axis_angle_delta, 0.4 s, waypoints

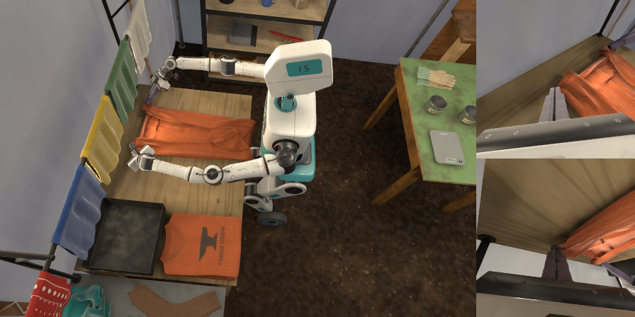R 777 -174 851, 50 51 -70, -58 80 17, 2. L 774 149 850, 50 -51 -69, -58 -80 17, 2. Base. Camera 264 866 2304, -1 -46 -89, -99 -9 6

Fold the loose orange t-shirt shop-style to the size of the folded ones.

right position: 0.1 -0.1 -0.5; rotation: -0.46 0.15 -0.88 0.1; gripper: 0.1
left position: 0.2 0.0 -0.5; rotation: 0.80 0.53 0.29 0.3; gripper: 0.0
base: 0.0 0.0 0.0
